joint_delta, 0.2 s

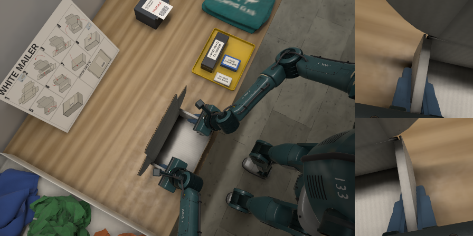R joints 45 22 -79 97 14 -78 77, 492 -47 830, 59 0 -81, -1 -100 0, 9. L joints 72 42 -110 102 28 -55 89, 513 183 828, 57 -1 -82, -1 -100 0, 9. Torso joints 451. Base. Camera 424 206 1824, 12 -22 -97, -89 -45 -1

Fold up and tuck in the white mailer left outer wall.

R500500500500500500500540 L497502501501488502506527 B500500500
